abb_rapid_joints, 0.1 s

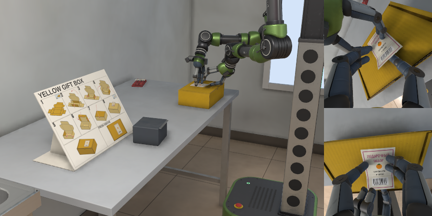R joints -21 0 91 37 -75 109, 444 -17 100, 2 -1 -100, -6 -100 1, 38, tips 0 -31 146, 12 26 147, -12 23 147. L joints -48 -20 106 3 -59 66, 382 -2 117, 80 -4 -60, -54 -49 -68, 42, tips 0 32 146, 12 -27 146, -12 -27 147. Torso joints 768. Base. Camera -177 1975 632, 37 -88 -31, -92 -39 0
T_ROB_R: MoveAbsJ [-20.8,0.0,91.0,36.6,-75.0,109.0], vmax, fine, tool0;
T_ROB_R: g_MoveTo 38.0;
T_ROB_R: Set_thumb [0.0,-30.6,145.9];
T_ROB_R: Set_index [11.5,25.9,147.0];
T_ROB_R: Set_middle [-11.5,23.2,146.8];
T_ROB_L: MoveAbsJ [-47.8,-20.5,105.6,2.6,-59.3,65.9], vmax, fine, tool0;
T_ROB_L: g_MoveTo 41.9;
T_ROB_L: Set_thumb [0.0,32.3,145.7];
T_ROB_L: Set_index [11.5,-26.7,146.4];
T_ROB_L: Set_middle [-11.5,-26.6,146.6];
Set_torso [767.9];
Set_base [0.0,0.0,0.0];

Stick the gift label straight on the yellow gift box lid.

T_ROB_R: MoveAbsJ [-20.6,0.0,89.3,37.0,-73.7,107.6], vmax, fine, tool0;
T_ROB_R: g_MoveTo 37.6;
T_ROB_R: Set_thumb [0.0,-29.5,145.6];
T_ROB_R: Set_index [11.5,23.9,146.0];
T_ROB_R: Set_middle [-11.5,25.2,146.8];
T_ROB_L: MoveAbsJ [-46.0,-22.7,105.5,7.0,-50.5,70.5], vmax, fine, tool0;
T_ROB_L: g_MoveTo 47.3;
T_ROB_L: Set_thumb [0.0,37.3,147.7];
T_ROB_L: Set_index [11.5,-26.3,146.4];
T_ROB_L: Set_middle [-11.5,-27.2,146.6];
Set_base [0.1,0.0,0.0];
